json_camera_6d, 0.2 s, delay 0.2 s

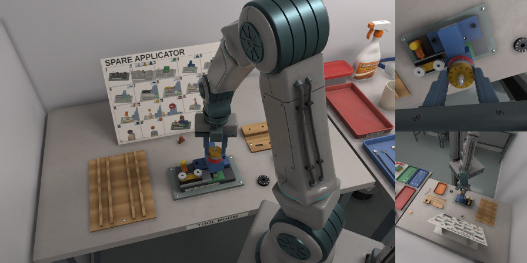R 50 50 951, 2 70 72, 100 0 -2, 37. Base. Camera 1677, -2 -69 -72
{"arm": {"position": [0.050, 0.050, 0.951], "rotation": [0.016, -0.717, 0.697, 1.000, -0.001, -0.024], "gripper": 0.037}, "base": [0.000, 0.000, 0.000]}

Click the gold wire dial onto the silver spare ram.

{"arm": {"position": [0.050, 0.051, 0.952], "rotation": [0.016, -0.718, 0.696, 1.000, -0.001, -0.023], "gripper": 0.052}, "base": [0.000, 0.000, 0.000]}
